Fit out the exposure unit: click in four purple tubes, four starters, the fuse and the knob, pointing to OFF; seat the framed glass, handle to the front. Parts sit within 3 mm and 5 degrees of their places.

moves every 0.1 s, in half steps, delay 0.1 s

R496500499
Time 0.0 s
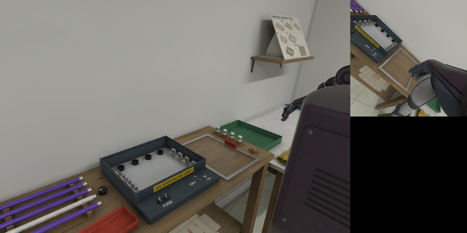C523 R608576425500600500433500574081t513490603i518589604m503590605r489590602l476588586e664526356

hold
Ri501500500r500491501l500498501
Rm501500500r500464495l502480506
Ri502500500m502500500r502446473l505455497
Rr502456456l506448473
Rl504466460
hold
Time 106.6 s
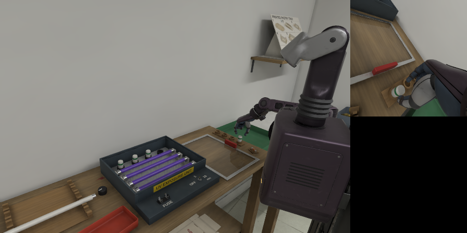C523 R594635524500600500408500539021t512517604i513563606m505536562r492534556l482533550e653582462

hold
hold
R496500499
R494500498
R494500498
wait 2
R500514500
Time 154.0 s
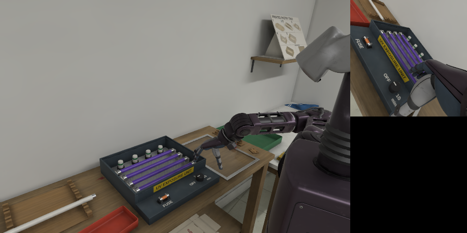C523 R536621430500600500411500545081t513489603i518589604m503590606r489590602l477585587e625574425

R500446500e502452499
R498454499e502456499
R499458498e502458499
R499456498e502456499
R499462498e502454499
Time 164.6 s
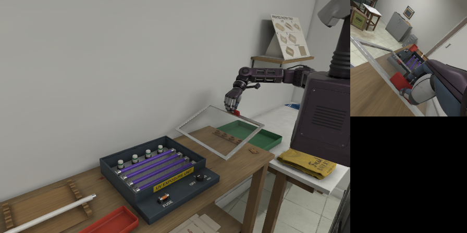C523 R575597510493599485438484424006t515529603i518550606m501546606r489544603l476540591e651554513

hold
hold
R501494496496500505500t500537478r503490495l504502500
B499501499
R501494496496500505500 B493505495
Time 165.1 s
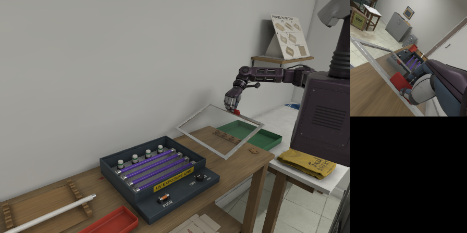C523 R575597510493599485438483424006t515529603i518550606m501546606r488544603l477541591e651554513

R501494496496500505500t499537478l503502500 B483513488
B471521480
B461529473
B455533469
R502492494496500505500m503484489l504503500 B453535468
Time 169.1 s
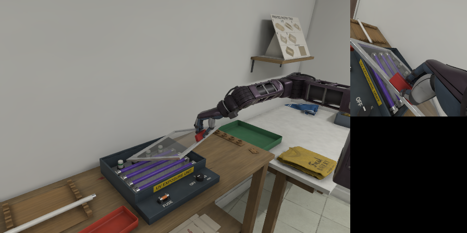C523 R527598439483598501409484539007t514528604i518549606m503546606r489544603l477548591e616554461

R409504468503532505500e401508424
R424502476505526505500
R441502481505520505500
R460500488505516505500
R475496493505512505500
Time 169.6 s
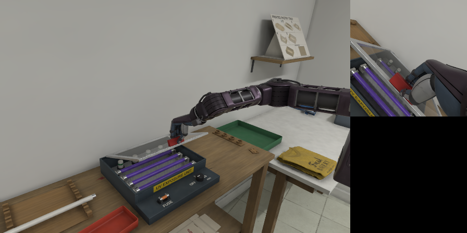C523 R505601432483599504421484560007t514528604i518549606m503546606r489544604l478548591e594557444

R488496497
hold
R502494499508500502500
R502492499
R501492498507500504500
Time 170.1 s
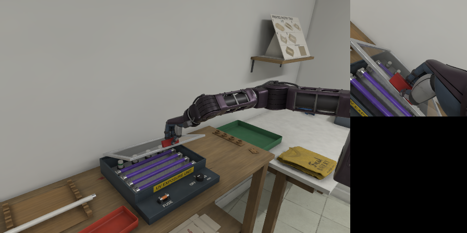C523 R501601431483598506425483564007t514528604i518549606m503546606r489544603l478548591e590557439

R501494498507500504500
hold
hold
R502496499505496504500
R504502499505494504500
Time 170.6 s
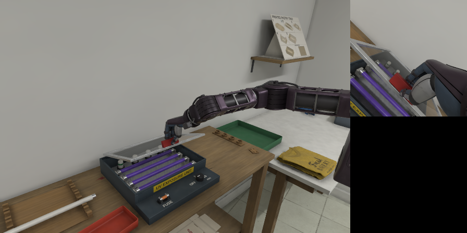C523 R501601431483598508425482563007t514528604i518549606m503546606r489544603l478548591e590557439

R504506501505492504500
R504508501505492504500
R504512501
R505520497
R506532493507500506500
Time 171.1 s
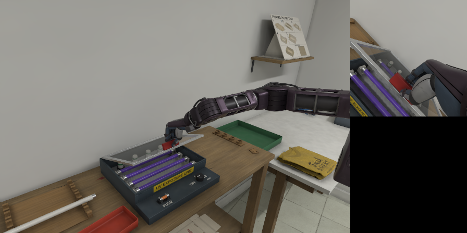C523 R502604432483598508421481558007t514528604i518549606m503546606r489544603l478548591e591559440

R507540491512500510500e505544495
R510548488517500513500e509560492
R511558491518500516500e515568492
R509560490516500515500e514566487
R509552490515500515500e515560485
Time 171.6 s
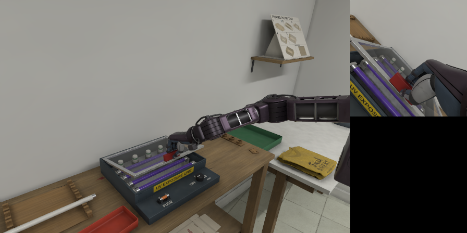C523 R503617430476596516422472556007t514528604i518548606m503545606r489543603l478548591e593571439

R506542493511500512500e513554483
R505534495510500509500e510540486
R503526497509500507500t500539477i498473484e506530487
R503520497507500504500e506526487
R504508495e505520491
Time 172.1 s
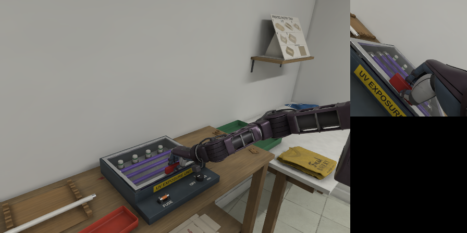C523 R504628429468592523425461553006t514527604i518547606m503544605r490542603l478548591e596583435

R504500495e504514495
Re503510497
hold
hold
R503502497498500499500t499530486i499479489m501489492r501492496
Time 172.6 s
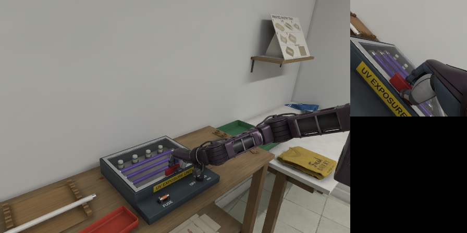C523 R505630429468591525425460553006t514527604i518547606m503545605r490542603l478548591e598587434

R503500497t499511497i500492498m501496498r501497498
Rt500499500i500501500m499501500r500501500l500501500
R502498494t499496500i500503500m497502500r500503500l500503500
Rt499495500i500504499m499504499r500505500l500506500
R501496496t499486500i500513498m499517499r500517500l499512501
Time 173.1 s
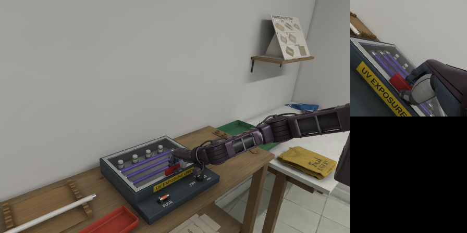C523 R505629429468592524425460553010t514526604i518550606m503547606r489545603l478549591e598587434

Rt499485500i500514498r501513499l500510501
R501494498t499487500i500509499m500510500r501508499l500509501
R505482495t499499500i500502500r500505499
R509470492t500504501i500498501m501499500
R513456489t500505501m500499500
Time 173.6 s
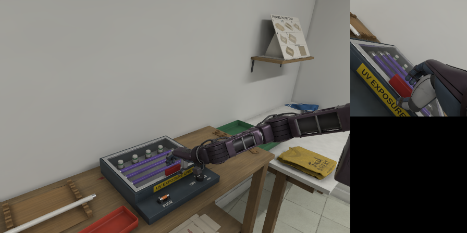C523 R505628428468592524425460553038t513512604i518563604m503562605r490559602l477562592e598586435

R516446488m500499500r500501500
R516438488t500502500e498472520
R514436487e497468518
R512432489e496468515
R509432490e491456516
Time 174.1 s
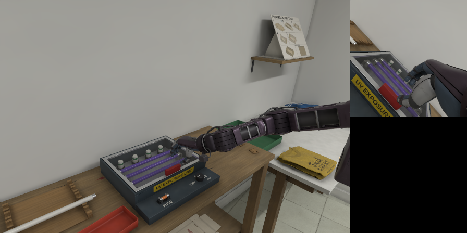C523 R509614426468592524425460553032t513517605i518561605m503561605r490562602l477563592e598581439

R507444491e488438520
R504460495e489434518
R502478499e495458511
hold
hold
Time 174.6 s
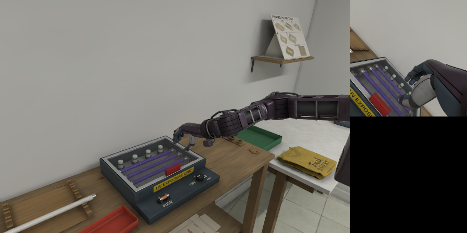C523 R510601424468592524425460553031t513517605i518561605m503561605r490562602l477563592e596568444

hold
hold
hold
hold
hold
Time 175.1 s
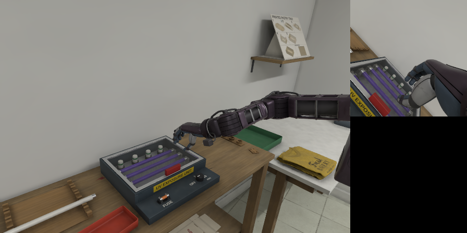C523 R510601425468592524425460553031t513517605i518561605m503561605r490562602l477563592e596568444

hold
hold
hold
hold
hold
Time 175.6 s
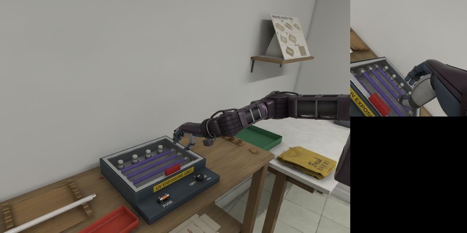C523 R510601425468592524425460553031t513517605i518561605m503561605r490562602l477563592e596568444

done
